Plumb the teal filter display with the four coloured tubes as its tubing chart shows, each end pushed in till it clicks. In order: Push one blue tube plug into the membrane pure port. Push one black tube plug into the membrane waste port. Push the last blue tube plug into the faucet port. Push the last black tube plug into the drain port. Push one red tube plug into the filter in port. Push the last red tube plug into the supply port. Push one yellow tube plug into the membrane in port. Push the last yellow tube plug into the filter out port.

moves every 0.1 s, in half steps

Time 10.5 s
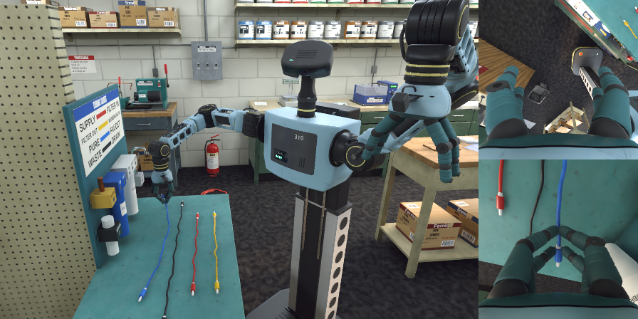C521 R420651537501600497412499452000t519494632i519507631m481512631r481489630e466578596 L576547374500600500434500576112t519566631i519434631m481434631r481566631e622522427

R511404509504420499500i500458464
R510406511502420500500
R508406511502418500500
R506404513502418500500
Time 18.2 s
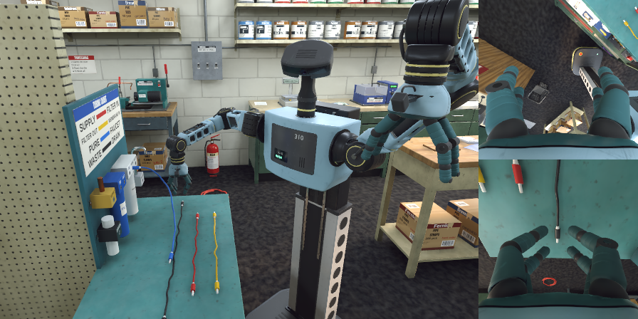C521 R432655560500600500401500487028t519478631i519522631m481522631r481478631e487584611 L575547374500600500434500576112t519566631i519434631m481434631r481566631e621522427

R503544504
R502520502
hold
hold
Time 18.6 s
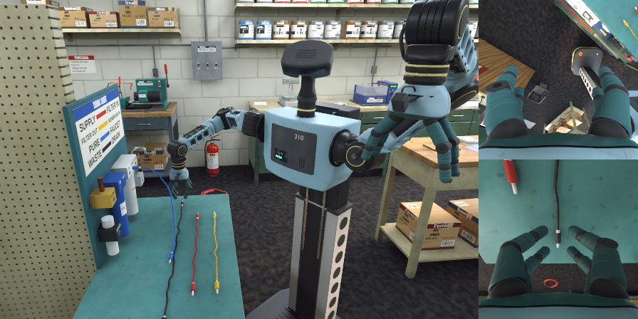C521 R433661561500600500401500489028t519478631i519522631m481522631r481478631e487584610 L575547374500600500434500576112t519566631i519434631m481434631r481566631e621522427

R502500500500500500500
hold
hold
R500516502498500500500t500503499i500496499m500496499r500504499
R500534502496502501500t500510497i500484495m500484495r500515495
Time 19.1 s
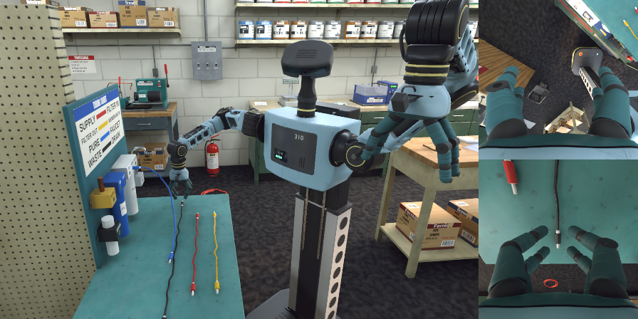C521 R433662560500600500401500489027t519478631i519521631m481522631r481478631e486584610 L575547374500600500434500576112t519566631i519434631m481434631r481566631e621522427

R503556504494502499500t500504499i500493498m500493498r500506498
R503566504t500511497i500483494m500483494r500517494e474482489
R503562504496500501500t500496502i500507503m500506503r500494503e472480488
R503550504i500508503e470478486
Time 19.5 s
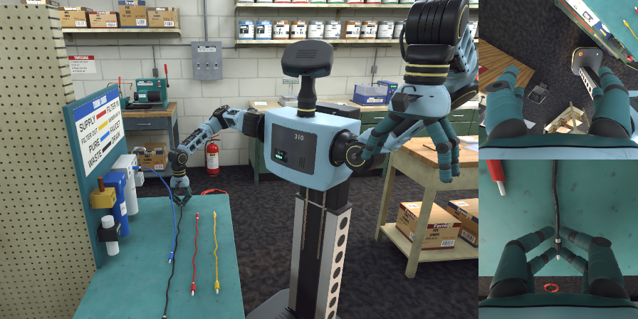C521 R433672561500600497400500490005t519487629i519508627m481509627r481491627e482581608 L575547374500600500434500576112t519566631i519434631m481434631r481566631e621522427

R502528502498500500500e483490490
hold
hold
Rt500505500i500495500m500496500r500504500
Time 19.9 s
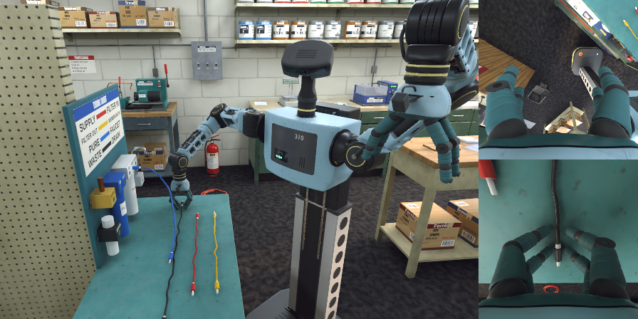C521 R433675561500600496400500490021t519481631i519519631m481517631r481483631e480580607 L576547374500600500434500576112t519566631i519434631m481434631r481566631e621522427

Ri500495500
Rt500505500i500495500
Rt500505500i500495500m500496500r500504500
Rt500505500i500495500m500496500r500504500
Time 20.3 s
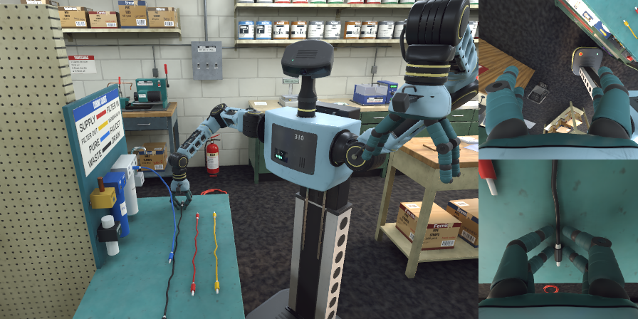C521 R433675561500600497401500490010t519487631i519513631m481514631r481486631e480580607 L576547374500600500434500576112t519566631i519434631m481434631r481566631e621522427

Rt500505500i500495500m500501500r500499500
Rt500505500i500495500m500501500r500499500
Rt500505500i500495500
Rt500506500i500495500
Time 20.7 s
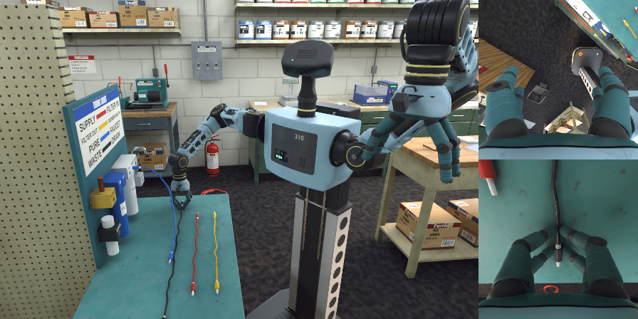C521 R433675561500600497401500490002t519491632i519509632m481514631r481486631e480580607 L576547374500600500434500576112t519566631i519434631m481434631r481566631e621522427

Rt500507499i500494499
Rt500504499i500495499
R500504502t500514493i500479490m500482493r500518493
Rt500525484i500464475m500466480r500534480
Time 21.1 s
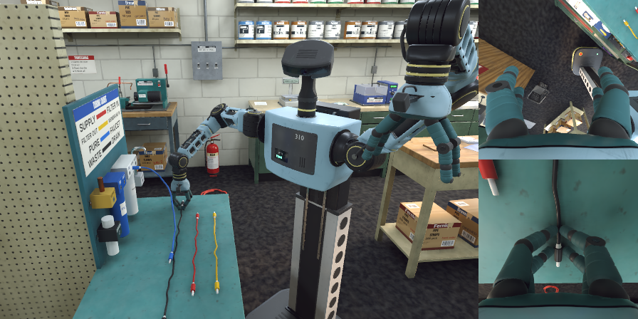C521 R433675561500600496401500490001t519492633i519509633m481513631r481487631e480580607 L576547374500600500434500576112t519566631i519434631m481434631r481566631e621522427

Rt500533476i500455461m500458468r500542468
hold
hold
Ri500457463
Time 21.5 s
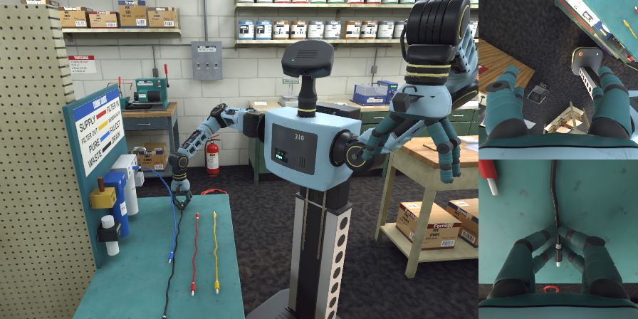C521 R433675561500600496400500490000t519493632i519507631m481512630r481489630e480580607 L576547374500600500434500576112t519566631i519434631m481434631r481566631e621522427

R500492500
R500474500
R502444500500490500500
R506412501500474500500
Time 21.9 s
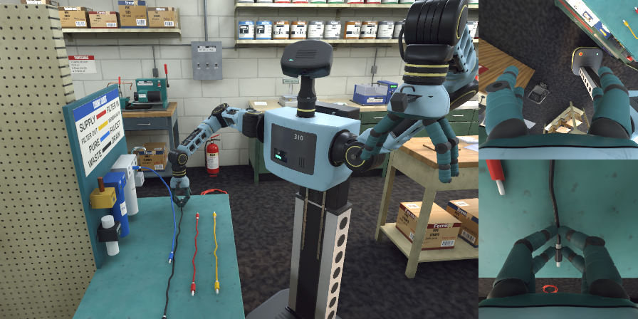C521 R433670561501600496401500487000t519493632i519507631m481512630r481489630e482580608 L575547374500600500434500576112t519566631i519434631m481434631r481566631e621522427

R508392501502454500500
R506382501502436502500
R502382500502426502500e526502511
R496386497504420499500e511506505
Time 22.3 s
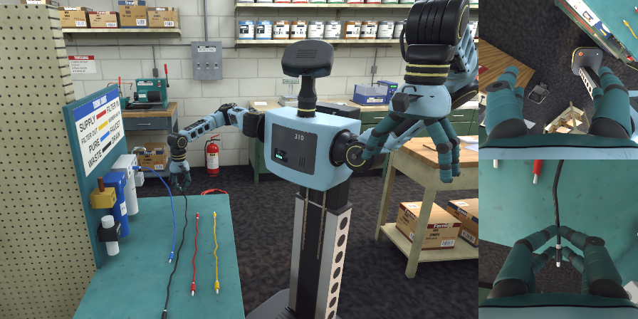C521 R433653561500600497410499457000t519493632i519507631m481512630r481489630e489579612 L576547374500600500434500576112t519566631i519434631m481434631r481566631e621522427

R489394495504418499500
R483400494504418499500
R477404491502418500500
R470406488502418500500
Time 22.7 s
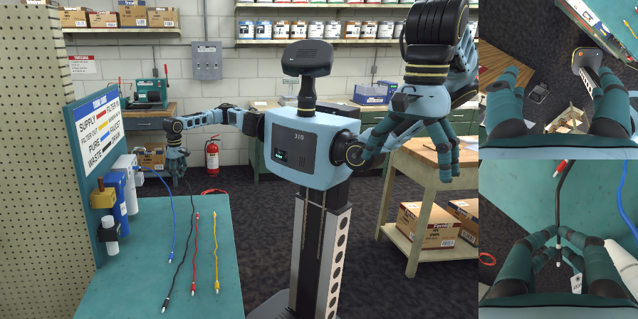C521 R431635560501600499440500420000t519493632i519507631m481512630r481489630e487579611 L575547374500600500434500576112t519566631i519434631m481434631r481566631e622522427

R462404487502418502500
R453404484502418502500
R439416484502422502500
R421442482500426502500t499532477
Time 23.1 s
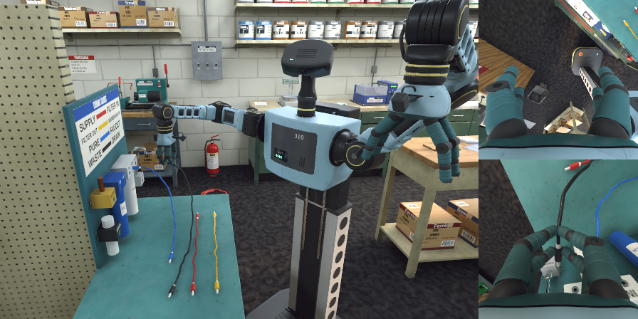C521 R421618557501600500489500401000t519493632i519506631m481512630r481489630e479577607 L575547374500600500434500576112t519566631i519434631m481434631r481566631e622522427

R415474485500442502500
R424504490500464502500
R447516495
hold
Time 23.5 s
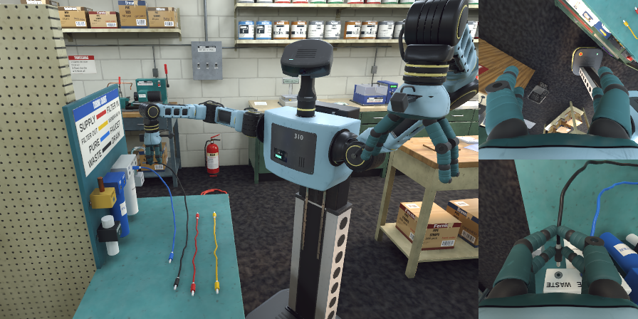C521 R409618555501600500510500400000t519493632i519506631m481512630r481489630e470575600 L575547374500600500434500576112t519566631i519434631m481434631r481566631e622522427

R492504499
R500498500
hold
hold
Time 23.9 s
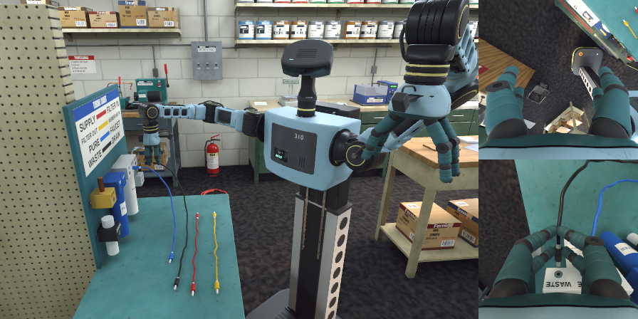C521 R408618555500600500510500401000t519493632i519506631m481512630r481489630e469575599 L576547374500600500434500576112t519566631i519434631m481434631r481566631e622522427

R494496501500500498500
R488494500499500496500
R480492499501498494500
R478492499501498494500
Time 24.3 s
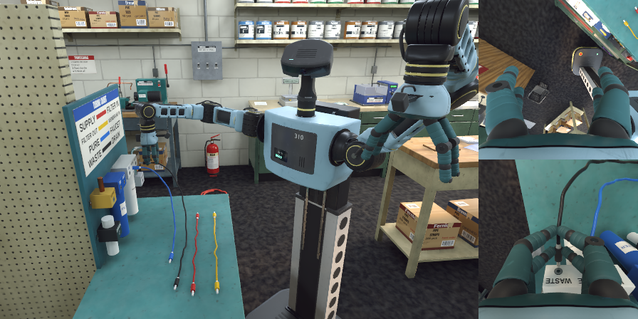C521 R405617555503600500511500401000t519493632i519506631m481512630r481489630e467574597 L575547374500600500434500576112t519566631i519434631m481434631r481566631e622522427

R480494499
R482496500
R486496500500500500500
R488498500
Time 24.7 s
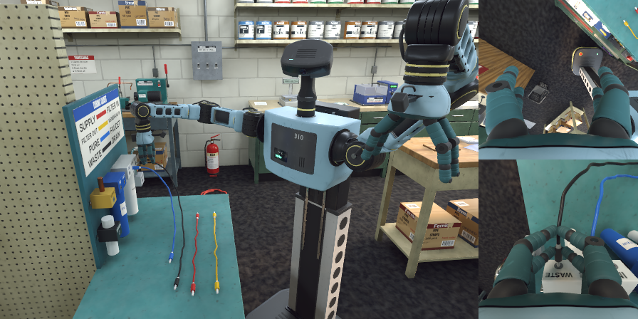C521 R402617555504600501511500401000t519493632i519506631m481512630r481489630e464574594 L575547374500600500434500576112t519566631i519434631m481434631r481566631e622522427

R490498499
R492498499
R494498501
hold
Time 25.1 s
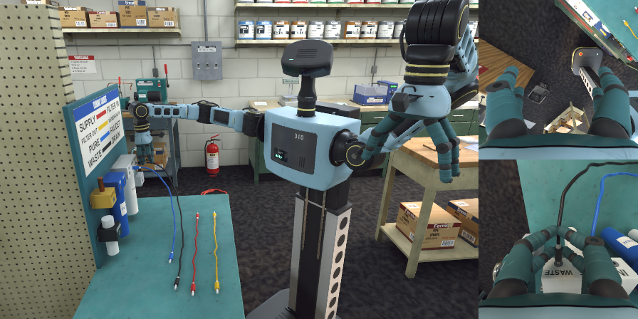C521 R401617554505600501511500401000t519493632i519506631m481512630r481489630e463574593 L576547374500600500434500576112t519566631i519434631m481434631r481566631e622522427

hold
hold
hold
R492500499
R484500498
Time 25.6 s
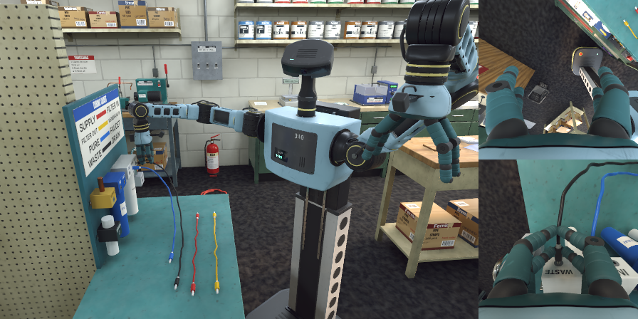C521 R400617554504600501511500401000t519493632i519506631m481512630r481489630e463573593 L576547374500600500434500576112t519566631i519434631m481434631r481566631e622522427

R477498497
R478498499
R478498499
R478500499
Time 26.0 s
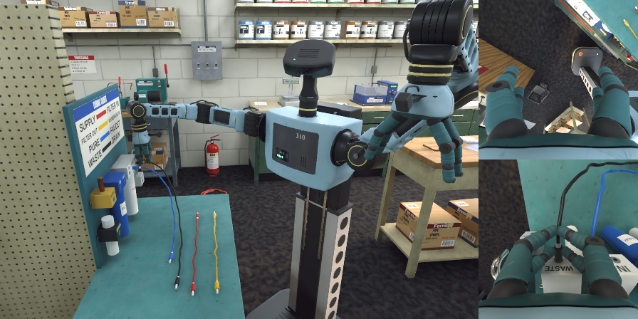C521 R399617554505600501511500401000t519493632i519506631m481511630r481489630e461573590 L577547374500600500435500576112t519566631i519434631m481434631r481566631e622522427

hold
Rt499531479i500461467m500466474r500533475
Rt499527483i500464473m500473482r500527482
Rt499524485i500469478m500478486r500522486
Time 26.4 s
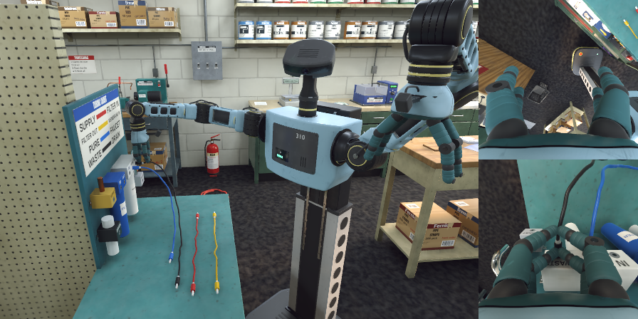C521 R397616554504600501511500401000t519493632i519506631m481505627r481495627e461573589 L577547374500600500434500576112t519566631i519434631m481434631r481566631e622522427

Rt499520489i500473484m500483491r500517491
Rt499516491i500479488m500488494r500512494
Rt499512494i500485492m500494498r500506498
Rt499508497i500491496m500500501r500500501
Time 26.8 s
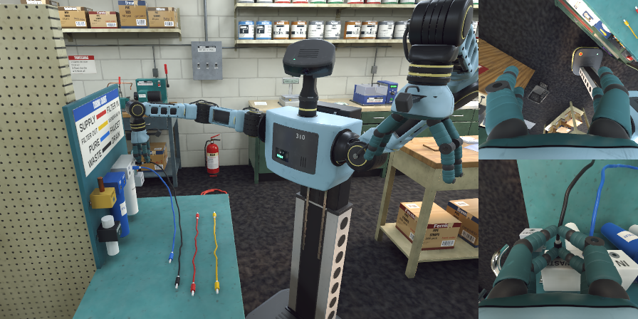C521 R397616554503600501511500401000t519493632i519507631m481506628r481494628e461573589 L577547374500600500434500576112t519566631i519434631m481434631r481566631e622522427

hold
Rm500499500
Ri500489495
R496508501t500507497
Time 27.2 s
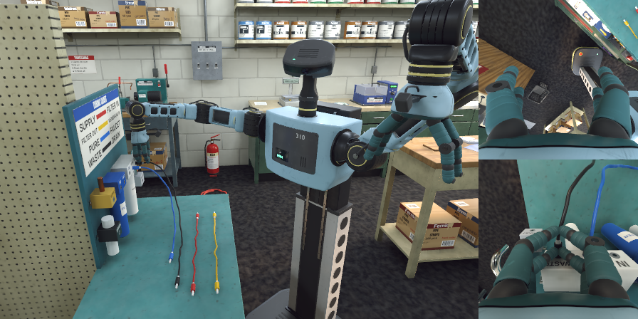C521 R397616554504600501511500401000t519495631i519508632m481507628r481493628e461573589 L577547374500600500434500576112t519566631i519434631m481434631r481566631e622522427

R502508502
R504508501
R504508503
hold
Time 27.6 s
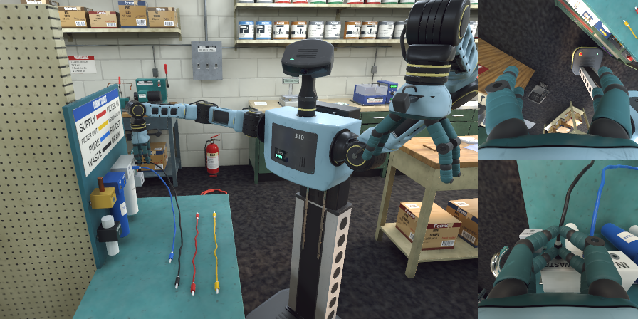C521 R398616554503600501511500401000t519495631i519508632m481507628r481493629e461573590 L576547374500600500434500576112t519566631i519434631m481434631r481566631e622522427

R504506501
hold
R502506502
hold
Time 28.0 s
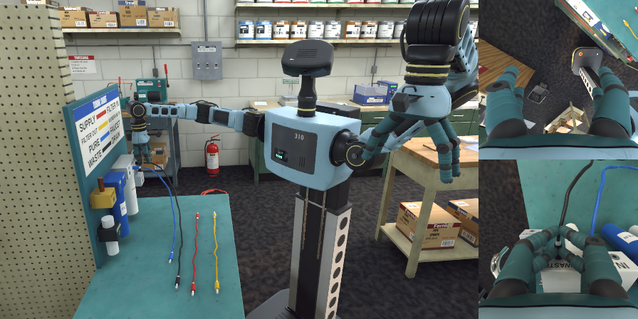C521 R398616554503600501511500401000t519495631i519507632m481507628r481492629e462573591 L576547374500600500434500576112t519566631i519434631m481434631r481566631e622522427

hold
hold
hold
hold
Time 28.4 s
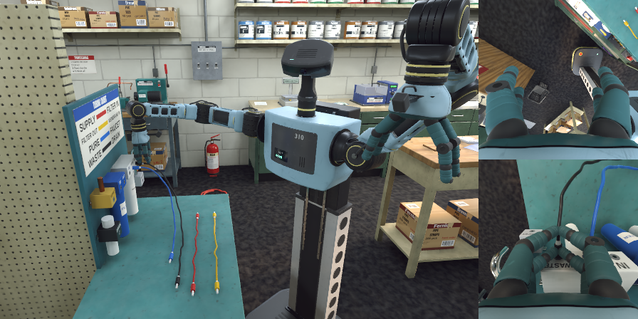C521 R398616554503600501511500401000t519495631i519507632m481507628r481493629e462573591 L576547374500600500434500576112t519566631i519434631m481434631r481566631e622522427

hold
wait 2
Rt500504498i500493497m500501501r500499501
R500500502500500500500i500494497
Rt500503498
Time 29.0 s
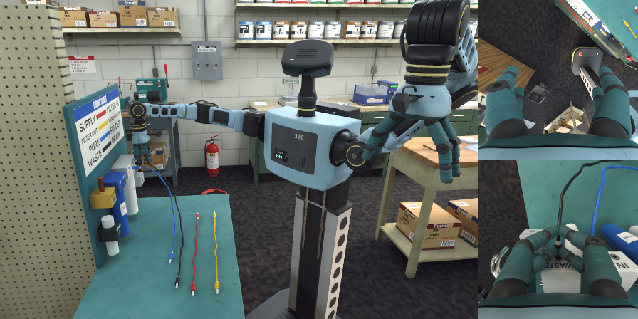C521 R398616554503600501511500401000t519495631i519507632m481507629r481492629e462573591 L576547374500600500434500576112t519566631i519434631m481434631r481566631e622522427

hold
hold
R500500502
hold
Rt500503499i500495498
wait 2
Rt500501498i500497498m500501500r500499500
Rt500494500i500505499m500506501r500494501
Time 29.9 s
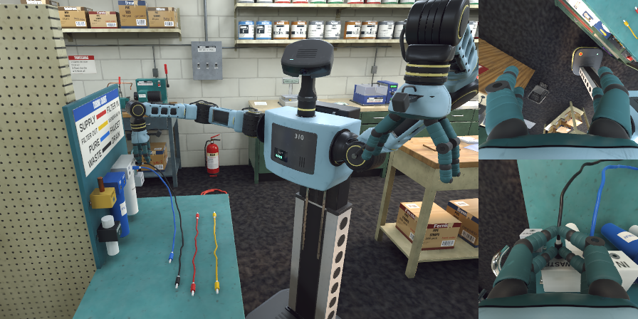C521 R397616554503600501511500401000t519494631i519507631m481508629r481492629e461573591 L576547374500600500434500576112t519566631i519434631m481434631r481566631e622522427

Rt500485500i500514500m500512502r500489502
Rt500483501i500517501m500513502r500488502
Rm500511501r500491501
R504498499i500507500m500506500
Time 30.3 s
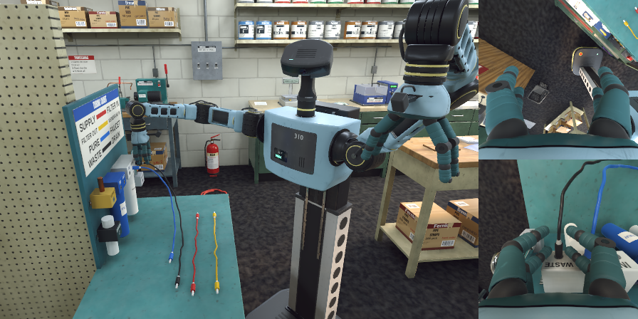C521 R397616554504600501511500401027t519478632i519521632m481520631r481481631e461573591 L575547374500600500434500576112t519566631i519434631m481434631r481566631e622522427

Rt500499500m500502500
Ri500500499
hold
Ri500499500
Rt500501499
hold
Rt500501500
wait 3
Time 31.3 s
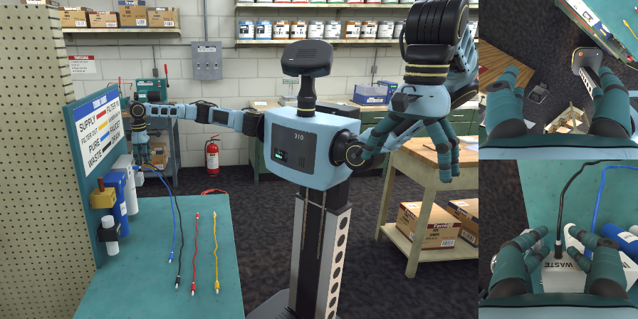C521 R397616554504600501511500401028t519478631i519523631m481522631r481478631e461573591 L575547374500600500434500576112t519566631i519434631m481434631r481566631e622522427

R510482503500500498500
R525466503
R557450501
R584446491500496500500
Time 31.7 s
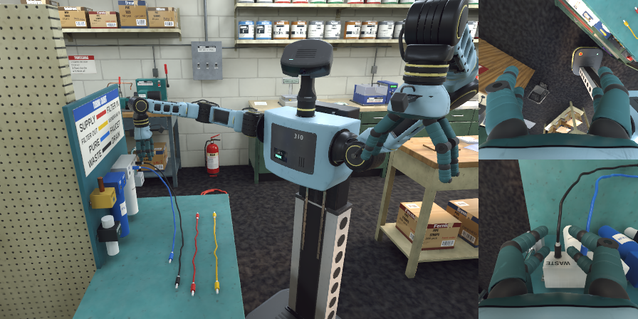C521 R401612554504600500511500401028t519478631i519523631m481522631r481478631e463573593 L575547374500600500434500576112t519566631i519434631m481434631r481566631e622522427

R599466457500480500500
R598496416500460500500
R584530386500442498500
R568554374500430498500
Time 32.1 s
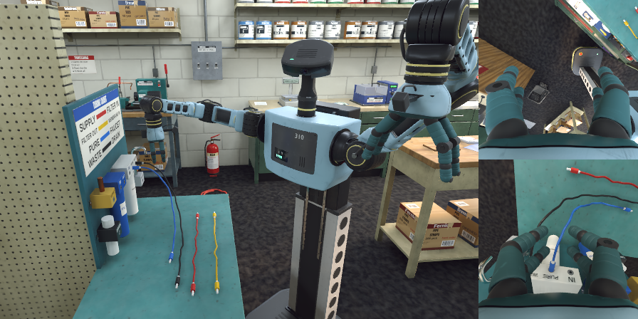C521 R418610540502600502534501406028t519478631i519523631m481522631r481478631e466573596 L576547374500600500434500576112t519566631i519434631m481434631r481566631e622522427

R554570376498422498500
R549576383496418499500
R546580389496418499500
R544582391496418499500e460506441
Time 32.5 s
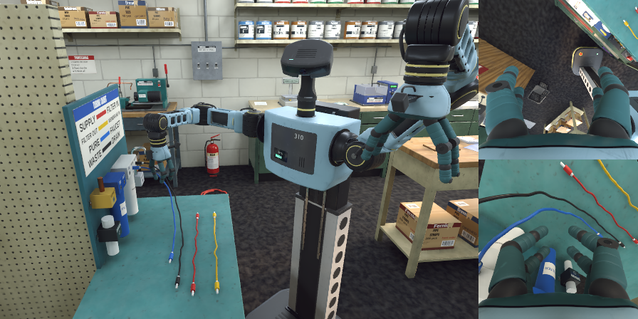C521 R426624520502600503574500432028t519478631i519523631m481522631r481478631e460574588 L575547374500600500434500576112t519566631i519434631m481434631r481566631e622522427

R542584390494416501500e459508433
R539586386494416501500e457512421
R541588380494420501500e460520410
R542590377496426501500e462524398
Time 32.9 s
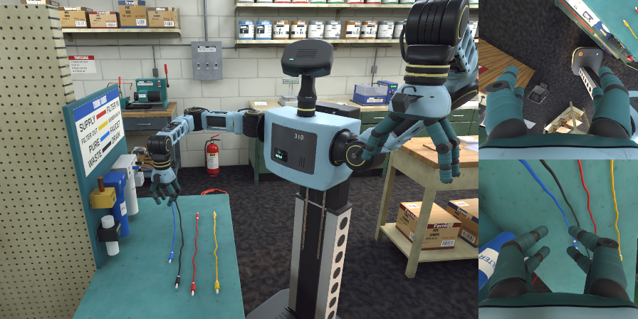C521 R432638500502600502597499474028t519478631i519523631m481522631r481478631e452576575 L575547373500600500434500576112t519566631i519434631m481434631r481566631e622522427

R541586382496438501500
R540578392496450501500
R535564411496470501500
R530548434
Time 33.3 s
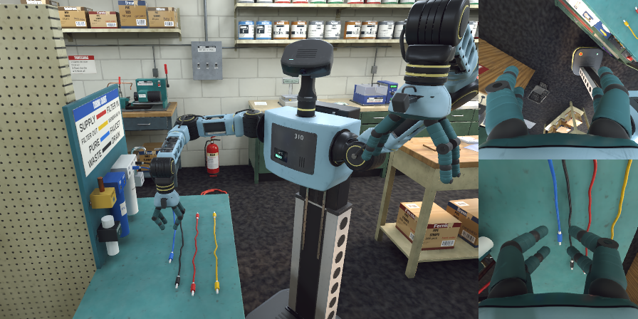C521 R439651482502600501600498501028t519478631i519523631m481522631r481478631e448581557 L576547373500600500434500576112t519566631i519434631m481434631r481566631e622522427

R517528461
hold
hold
R502500502
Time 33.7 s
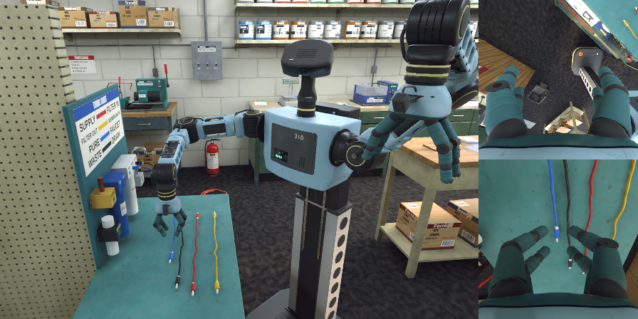C521 R440654478502600500600498502028t519478631i519523631m481522631r481478631e448583553 L576547373500600500434500576112t519566631i519434631m481434631r481566631e622522427

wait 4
R500500502
hold
hold
R500516500502498502500t500503499i500496499m500496499r500504499
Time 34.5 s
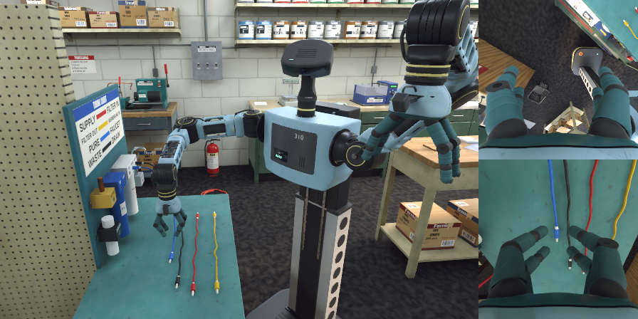C521 R440654478501600500600499502028t519478631i519523631m481522631r481478631e448583553 L576547373500600500434500576112t519566631i519434631m481434631r481566631e622522427

R500534498506498501500t500510497i500486496m500487496r500514496
R497558494512498502500t500504499i500494499m500495499r500506499
R497574492516500502500t500510497i500486495m500486495r500515495
R497580494515500504500t500497502i500505502m500505502r500494502e507530447
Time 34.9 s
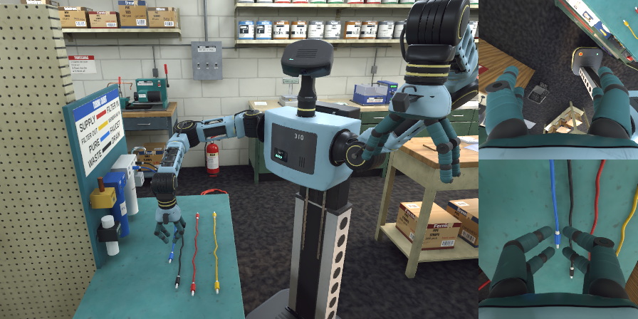C521 R440662477501600506600499502012t519485629i519513629m481513629r481488629e448586547 L576547373500600500434500576112t519566631i519434631m481434631r481566631e622522427

R500578500510500503500t500496502r500493502e506524457
R501562504t500494502e507524473
R501546506502500502500e506520485
R501526506
